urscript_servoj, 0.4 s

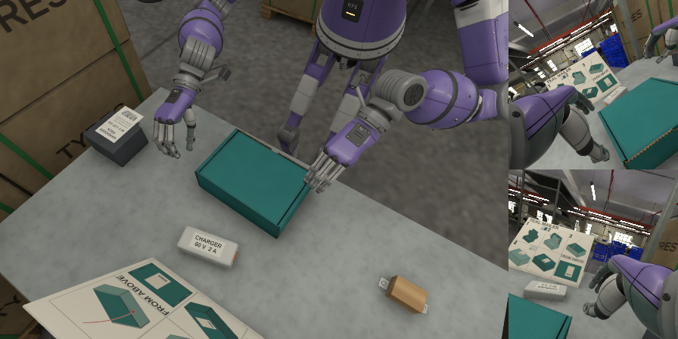R joints 48 37 -35 101 18 -42 53, 609 -148 156, 40 34 -85, 91 -7 41, 28, tips 15 25 124, 21 69 125, 4 68 125, -12 69 121. L joints 37 45 -29 128 21 -65 44, 484 151 167, 25 -15 -95, -95 13 -27, 76, tips 15 -1 124, 21 -92 125, 4 -92 126, -12 -93 122. Torso joints 469. Base. Camera 836 194 702, -43 -27 -86, -55 83 2
servoj([0.8427, 0.6515, -0.6093, 1.7677, 0.3101, -0.7365, 0.9215]) # right
rq_move(181) # right
set_thumb([0.015, 0.025, 0.124]) # right
set_index([0.021, 0.069, 0.125]) # right
set_middle([0.004, 0.068, 0.125]) # right
set_ring([-0.012, 0.069, 0.121]) # right
servoj([0.6469, 0.7848, -0.5068, 2.2354, 0.3659, -1.1424, 0.7619]) # left
rq_move(52) # left
set_thumb([0.015, -0.001, 0.124]) # left
set_index([0.021, -0.092, 0.125]) # left
set_middle([0.004, -0.092, 0.126]) # left
set_ring([-0.012, -0.093, 0.122]) # left
set_torso([0.469])
set_base([0.000, 0.000, 0.0000])

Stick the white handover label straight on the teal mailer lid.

servoj([0.4751, 0.8147, -0.3638, 1.9325, -0.0069, -0.5351, 1.0385]) # right
rq_move(180) # right
servoj([0.5471, 1.0917, -0.3401, 2.1562, 0.6263, -0.8244, 0.6278]) # left
set_middle([0.004, -0.093, 0.126]) # left
set_torso([0.468])
set_base([0.000, 0.000, 0.0001])
